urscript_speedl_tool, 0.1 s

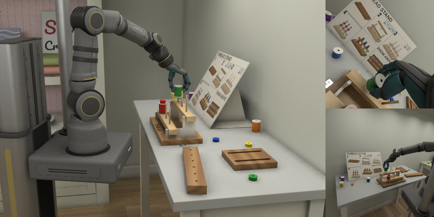R 63 312 1460, 0 100 0, 98 0 17, 28, tips 12 19 104, 20 60 105, 5 59 105. Base. Camera 465, 0 26 97, 100 0 0

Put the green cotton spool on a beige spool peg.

speedl(in_tool([0.001, 0.001, 0.051, 0.00, 0.00, 0.00]), a=5)
rq_move(215)
set_thumb([0.000, 0.000, 0.000])
set_index([0.000, 0.000, 0.000])
set_middle([0.000, 0.000, 0.000])
set_base([0.000, 0.000, 0.00])
